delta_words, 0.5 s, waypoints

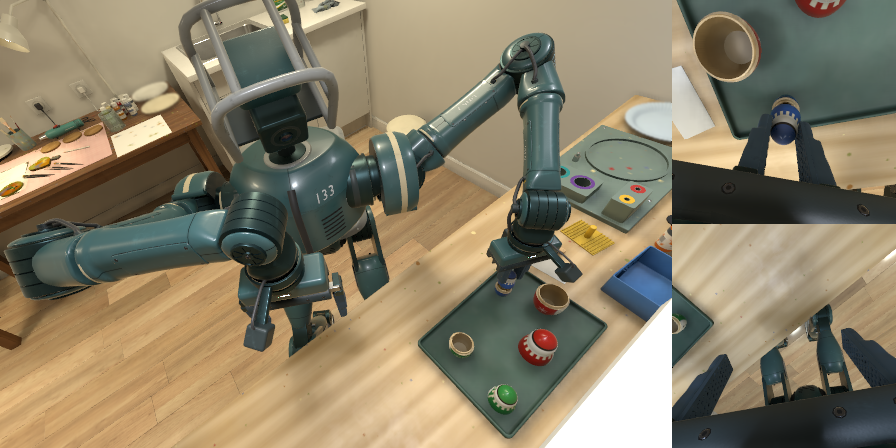R -124 437 207, 0 100 0, -99 0 -12, 110. L 273 621 349, 2 100 2, -98 2 -19, 25. Base. Camera 1485, -12 74 66, 99 17 0

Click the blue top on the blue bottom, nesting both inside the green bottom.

L left 1 down 13 cw 2 tipright 2 close 6 B500500500
